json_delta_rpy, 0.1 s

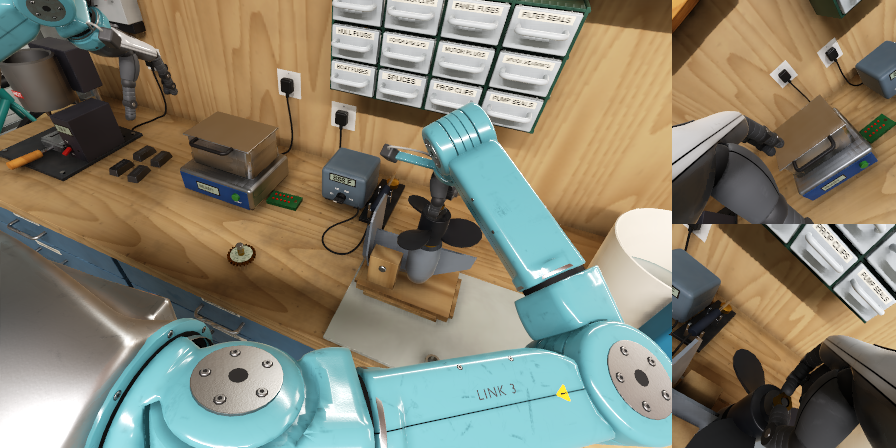R 513 -369 236, 1 0 -100, 96 -28 0, 6, tips 17 31 106, 18 60 108, 6 44 64. L 521 200 341, 0 0 -100, -100 0 0, 96, tips 15 12 123, 21 -106 124, 4 -106 125. Base. Camera 1 -316 643, 70 19 -69, 29 -96 4

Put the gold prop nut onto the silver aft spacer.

{"right": {"position": {"x": -0.7, "y": 0.0, "z": 0.1}, "rotation": {"roll": 0.1, "pitch": 0.2, "yaw": -0.2}, "grip": 0.02, "thumb": {"thumb_x": -0.3, "thumb_y": 1.1, "thumb_z": 0.7}}}
